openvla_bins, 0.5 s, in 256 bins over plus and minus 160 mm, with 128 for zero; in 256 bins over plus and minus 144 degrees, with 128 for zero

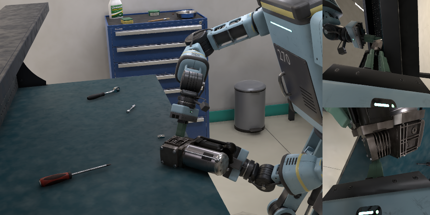R 61 115 1602, -21 98 0, -54 -11 -83, 0. L 162 151 1575, -90 -40 15, -41 91 -7, 14. Base. Camera 697, -5 -94 -34

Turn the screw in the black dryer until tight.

128 128 128 128 128 128 0 127 130 126 91 112 133 0 128 128 128
